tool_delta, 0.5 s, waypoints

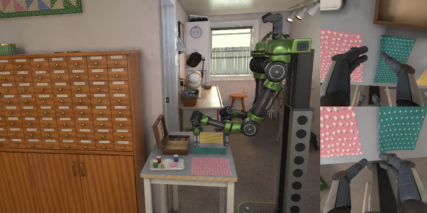R 438 712 1743, 0 100 0, 16 0 99, 26, tips 0 -22 145, 12 21 147, -12 21 147. L 232 713 1775, -1 100 1, 16 0 99, 26, tips 0 22 145, 12 -21 146, -12 -21 147. Base. Camera 1595, -1 23 97, 100 4 0

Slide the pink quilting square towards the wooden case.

R498504500500500500501t500499500i500500500m500501500 L499504499500500500501t500501500i500499500m500500500 B502523500
